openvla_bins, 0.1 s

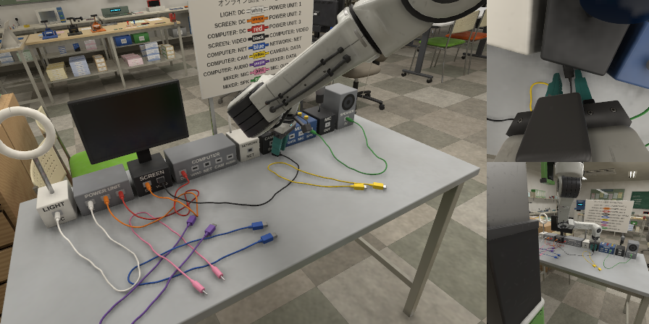R 124 -47 1082, -10 77 62, 59 -46 67, 28. Base. Camera 1371, -7 -85 -53

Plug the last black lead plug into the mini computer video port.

128 132 130 128 128 128 76 128 128 128
